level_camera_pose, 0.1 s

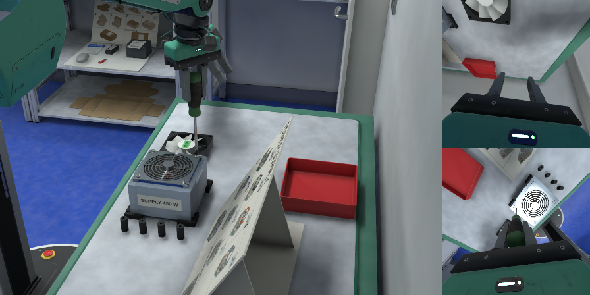R -61 528 1108, 1 100 0, -82 1 -57, 29. L 6 593 1361, 54 82 -17, 30 0 95, 50. Base. Camera 795, 0 52 86, 100 0 0
R485632527501600500418501443029 L501648590554582483530500595050 B500500500

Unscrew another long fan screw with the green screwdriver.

R485632527500600500401500486000
